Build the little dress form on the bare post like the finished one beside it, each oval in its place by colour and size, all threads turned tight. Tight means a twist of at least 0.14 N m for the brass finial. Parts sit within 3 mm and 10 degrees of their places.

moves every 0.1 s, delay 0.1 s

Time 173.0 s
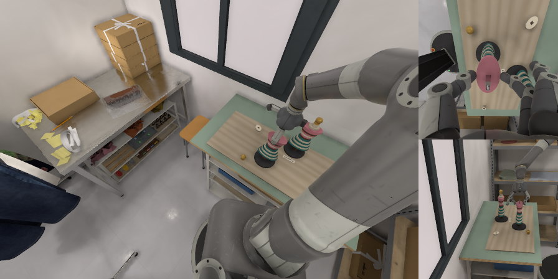C555 R582650363500600500563500578052t500461676i530595676m500537678r470599675e569522285

Rt500495500m500504500
Rt500495500i500514492m500504500r500512492
Ri500519489r500519488
Ri500520488m500502500r500519487
R500498500i500517488r500514490
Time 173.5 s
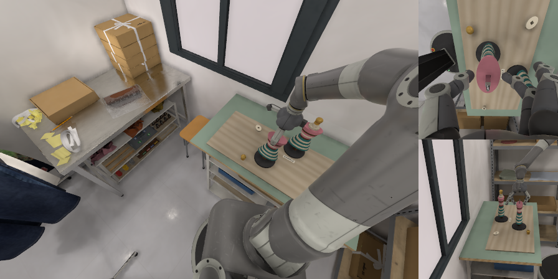C555 R582650363500600500563500578061t500457676i530606671m500541678r470609669e569522285

R500492500i500511491
R499484504500502500500t500505500i500508493m500495500r500507494
R496476513500506500500
R492477525500511500500t500505500m500495500
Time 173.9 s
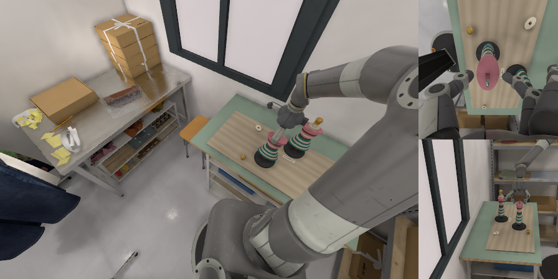C555 R582647364500600500564500577061t500456676i530622659m500541678r470621661e568521284

R489490542500518500500
R488507553500522500500t500505499i500496503m500493499r500498501e518521541
R491521556500521500500t500501500i500501500m500499500r500500499
R495531552500517500500t500501500r500501499
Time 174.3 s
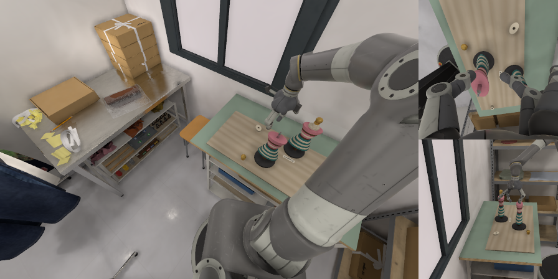C555 R577643384500600500584500555048t500462676i530623658m500534678r470623659e573529300

R500541545501513500500
R505548541501511500500
R508551537501511500500
R509553534502513500500
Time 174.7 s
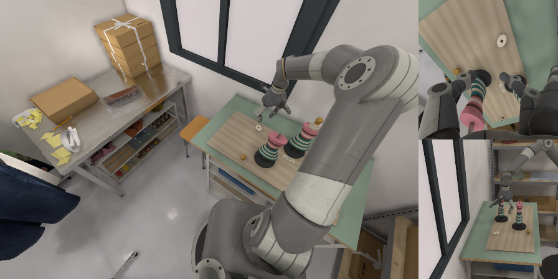C555 R577659402500600499592501538050t500462676i530625656m500535678r470625657e576542317

R509553530502513499500
R509550526502512499500e505541529
R508544521502510499500
R507536514501507500500
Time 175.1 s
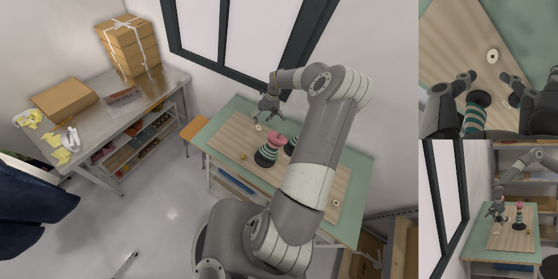C555 R581682416500600499598500520050t500462676i530625656m500535678r470625657e578561332

R504524508501504500500
R502515504
hold
hold
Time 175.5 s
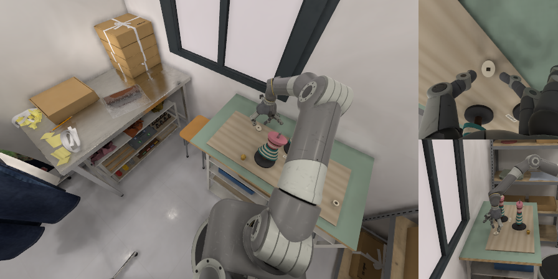C555 R582694420500600499599500512050t500462676i530625656m500535678r470625657e578570338

hold
hold
R500507500
R500515500501500499500
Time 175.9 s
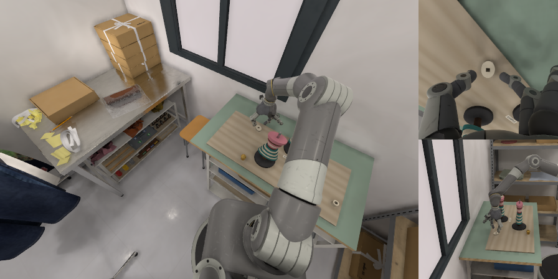C555 R582694420500600500599500513050t500462676i530625656m500535678r470625657e578571338

R501519500
R501519500t500504500m500496500
R500515500t500512500m500488500
R500509500t500512500
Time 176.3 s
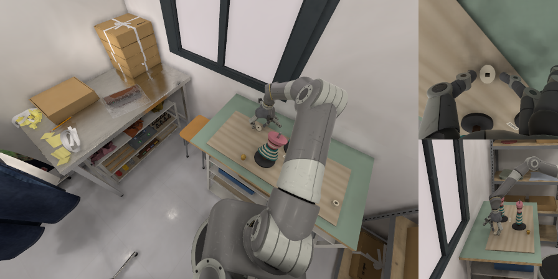C555 R583701420501600500599499513049t500463676i530625656m500535678r470625657e578574340

R500504500500500500500t500503499i500498501m500496499r500499501
Rt500507498i500494505m500493498r500495504
Rt500509497i500493506m500489496r500493506
Ri500492506m500490497r500493506
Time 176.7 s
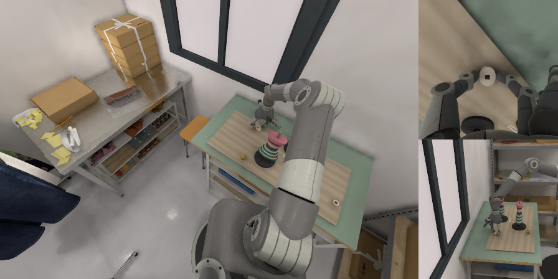C555 R582703420500600500599500513035t500468676i530623658m500526678r470623658e579576341

Ri500492506r500492506
Ri500492506m500492498r500492506
R503502500i500492505r500492506
R502497499i500492505r500492505
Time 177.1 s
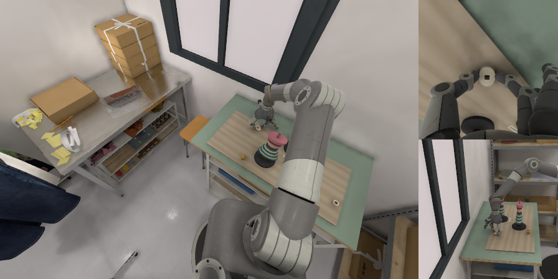C555 R582703420499600500599501513033t500469675i530612667m500525677r470613667e579576341

R502489498i500492505r500492505
R500473494500498499500i500492505r500494504
R499460488500495499500i500492504r500493504e503468483
R499449480500492500500i500492504r500495502e504459475
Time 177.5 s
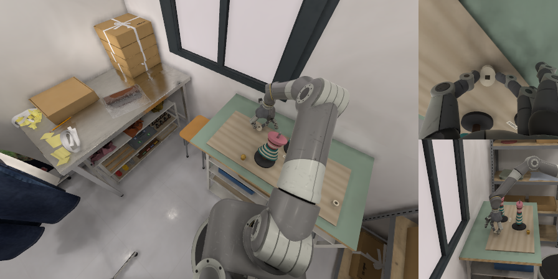C555 R582695418501600500599499515032t500470675i530602673m500525678r470605672e579567336

R500444474500490500500i500494503m500490497r500498501e501454468
R499441470499487500500i500496502r500498501e500454464
R498441467499485501500r500496502
R499443465499484501500r500497501
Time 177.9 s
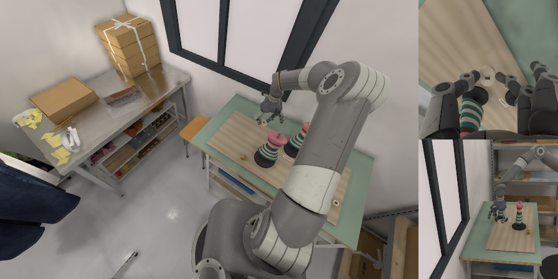C555 R582670407501600501595499532032t500470675i530595676m500525678r470600674e579546320

R500445463498483500500
R500447461498483500500r500498501
R500449459498482501500
R501453455499482501500
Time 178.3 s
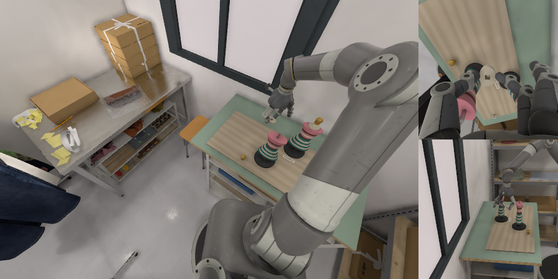C555 R582647390501600501584498555032t500470675i530595676m500525678r470597676e574529299

R501459452499483501500
R499475454498485501500
R498491460498487500500
R500502473498491500500
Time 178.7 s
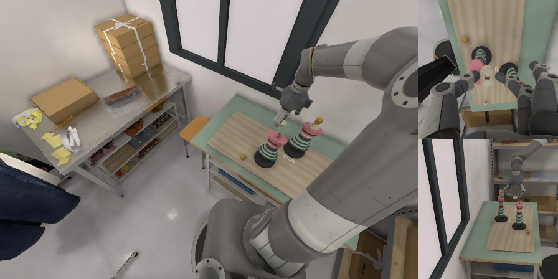C555 R582632370500600501568499574032t500470675i530595676m500525678r470595676e564519281

R500506484499495501500
R500506493499498501500
hold
hold
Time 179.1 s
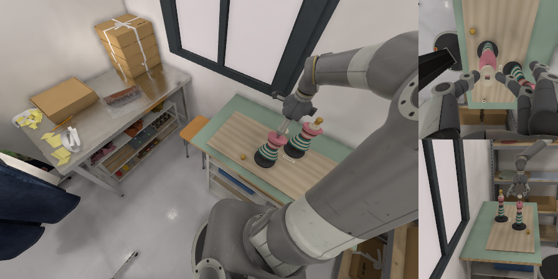C555 R582634364500600501562500578032t500470675i530595676m500525678r470595676e562519278

hold
R500502501
R499505501500501500500
R499508501
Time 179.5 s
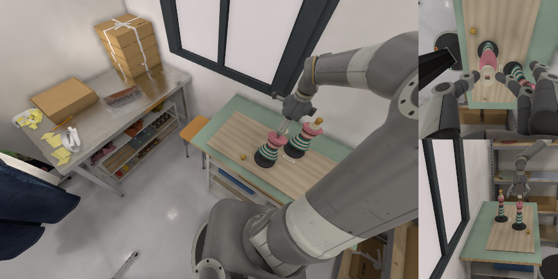C555 R582635364500600500562500578032t500470675i530595676m500525678r470595676e563519279

R500509500
R501509500
R500509500
R500510500e508503503
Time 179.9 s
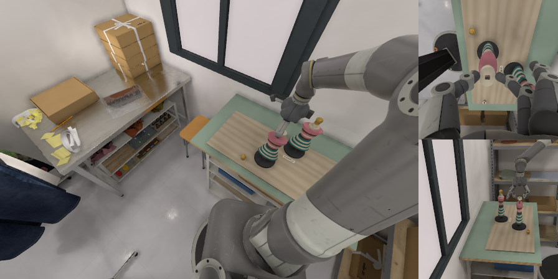C555 R582638364500600500563500578032t500470675i530595676m500525678r470595676e564519280

R500511500
R501513500
R500515500
R500511500
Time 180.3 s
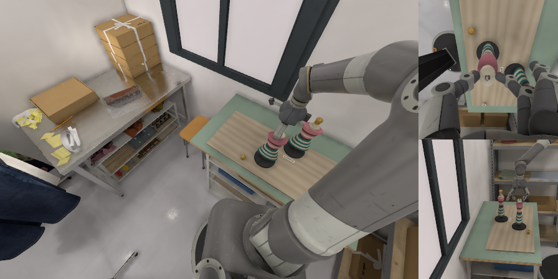C555 R582643364500600500563500578032t500470675i530595676m500525678r470595676e567521282

R500506500t500506499m500493498
R500503500t500502500m500498500
R500502500t500499500m500501500
Rt500498500m500502500
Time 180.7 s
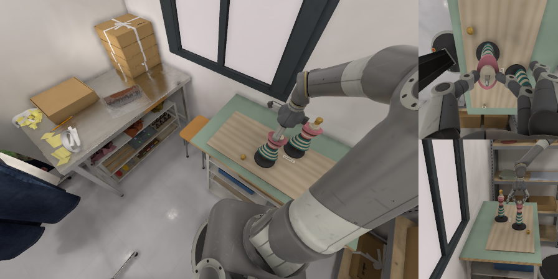C555 R582647364500600500563500578033t500469676i530595676m500526678r470595676e569522284

Rt500497500m500503500
Rt500496500m500504500
Rt500496500i500515492m500505500r500514492
Rt500498500i500520489m500505500r500517490
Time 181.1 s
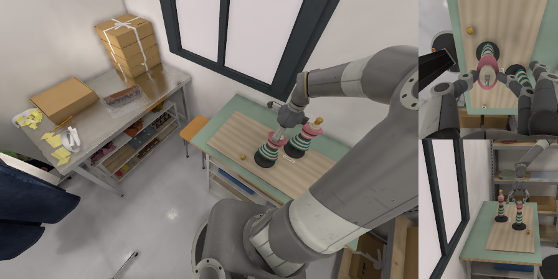C555 R582647364500600500563500578039t500467676i530595676m500529678r470595676e569522284

Rt500499500i500523486r500518489
R500497500i500515489r500516489
R501491500i500510492r500513490
R505483500t500502500i500506495m500497500
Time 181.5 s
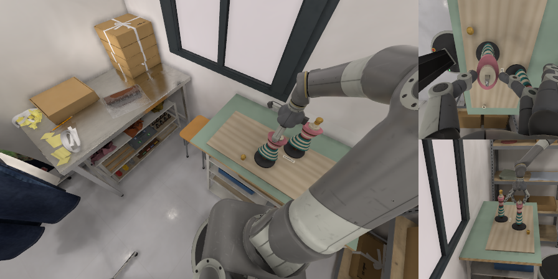C555 R582647364500600500563500578046t500464676i530618663m500534678r470616665e568521284

R512474499t500505499i500499500m500492498r500501499
R524469499t500502500i500501499m500497500r500502498
R537470499t500500501i500502498m500501500r500502498
R548474498t500499500
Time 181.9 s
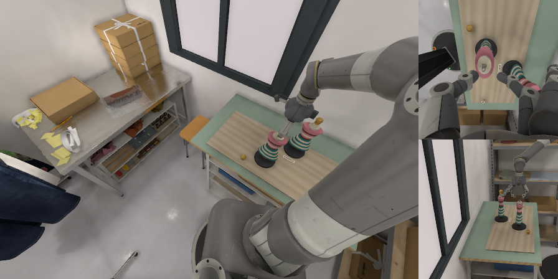C555 R588636364500600500563500578038t500467675i530621660m500529677r470622659e566520280

R556481495499499500500t500499500
R559491491
R559501486500500500500e525508499
R555513480e525508497
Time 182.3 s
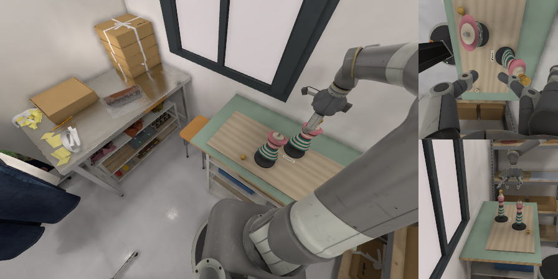C555 R611628362500600500562500578042t500466676i530624657m500532678r470625657e572521279

R549524473500501499500e522508496
R541531468500501499500
R533536464
R527538460
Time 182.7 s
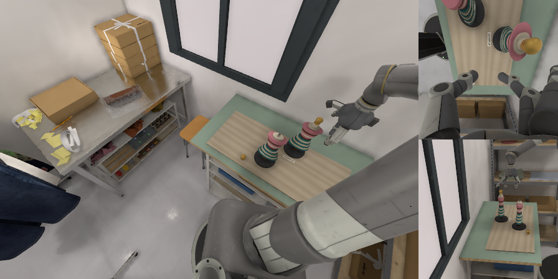C555 R633637350499600500563500578043t500466676i530625657m500532678r470625657e583525277

R522539458
R519540458
R518541458
R518542458
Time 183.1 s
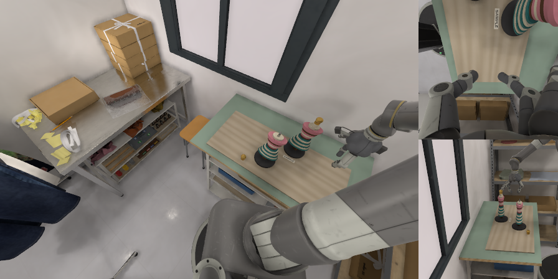C555 R644655332499600500563500578043t500466676i530625657m500532678r470625657e590527274

R518541458e524512488
R517542459e525515487
R516542460e525517489
R514540465
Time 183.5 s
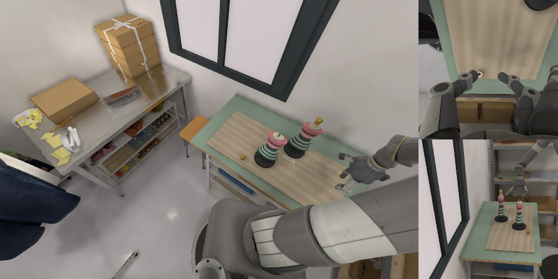C555 R652674313499600500563500578043t500466676i530625657m500532678r470625657e600533269

R511534472
R508527480
R505518489
R502511495
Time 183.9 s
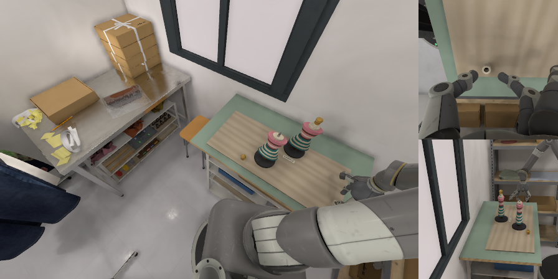C555 R657689301499600500563500578043t500466676i530625657m500532678r470625657e610541265

hold
hold
R500499500
hold
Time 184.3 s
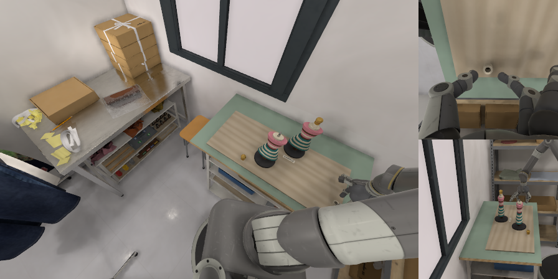C555 R658692299500600500563500578043t500466676i530625657m500532678r470625657e611542265

R500504500
R500511501
R501517501
R501520500
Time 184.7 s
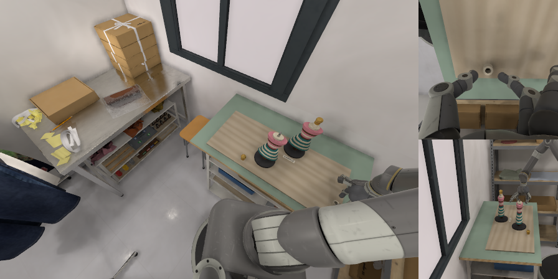C555 R658694299500600500563500578043t500466676i530625657m500532678r470625657e613544266

R500518500t500508500m500492500
R500511500t500512500m500489500
R500505500t500512500m500489500
Rt500502500m500498500
